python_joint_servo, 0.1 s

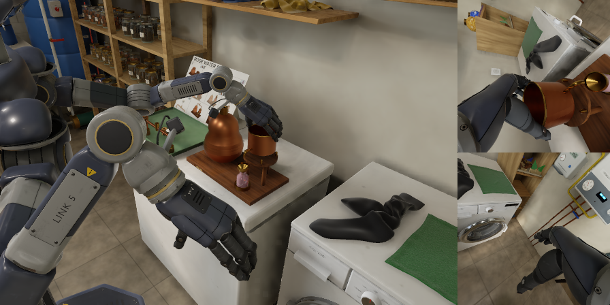R joints 102 79 -43 109 67 -106 34, 312 -528 316, 5 1 -100, 71 -70 3, 96, tips 15 -12 123, 21 106 124, 4 106 125, -13 107 122, -28 104 102. L joints -7 78 -45 42 43 -61 -42, 722 -58 208, 48 21 -85, -38 92 1, 95, tips 16 12 123, 21 -101 125, 4 -97 125, -12 -93 122, -27 -91 109. Torso joints 600. Base. Camera 169 -837 712, 40 75 -53, 89 -46 2
right.servo_j([1.780, 1.385, -0.755, 1.896, 1.162, -1.854, 0.588])
right.gripper.move(0.096)
right.move_thumb(0.015, -0.012, 0.123)
right.move_index(0.021, 0.106, 0.124)
right.move_middle(0.004, 0.106, 0.125)
right.move_ring(-0.013, 0.107, 0.122)
right.move_little(-0.028, 0.104, 0.102)
left.servo_j([-0.116, 1.357, -0.794, 0.732, 0.756, -1.061, -0.726])
left.gripper.move(0.095)
left.move_thumb(0.016, 0.012, 0.123)
left.move_index(0.021, -0.101, 0.125)
left.move_middle(0.004, -0.097, 0.125)
left.move_ring(-0.012, -0.093, 0.122)
left.move_little(-0.027, -0.091, 0.109)
torso.move(0.600)
base.move(0.000, 0.000, 0.000)

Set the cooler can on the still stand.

left.servo_j([-0.127, 1.363, -0.794, 0.708, 0.763, -1.069, -0.741])
left.gripper.move(0.080)
left.move_thumb(0.015, -0.022, 0.127)
left.move_index(0.020, -0.083, 0.128)
left.move_middle(0.005, -0.077, 0.124)
left.move_ring(-0.012, -0.090, 0.122)
left.move_little(-0.027, -0.091, 0.108)
